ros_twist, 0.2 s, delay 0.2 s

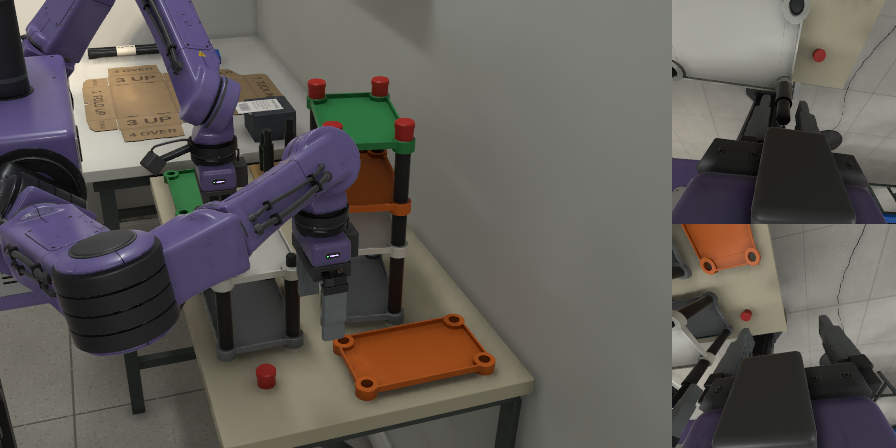R 400 -300 220, 0 0 -100, 0 -100 0, 94. L 310 -85 232, 0 1 -100, -6 -100 -1, 38. Base. Camera 137 -1114 821, 29 83 -49, 95 -32 1

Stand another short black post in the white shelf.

right_twist: {linear: {x: 0.000, y: 0.000, z: 0.000}, angular: {x: 0.00, y: 0.00, z: 0.00}}
right_gripper: {position: 0.094}
left_twist: {linear: {x: -0.003, y: 0.004, z: 0.061}, angular: {x: 0.00, y: 0.00, z: 0.00}}
left_gripper: {position: 0.038}
cmd_vel: {linear: {x: 0.000, y: 0.000}, angular: {z: 0.00}}
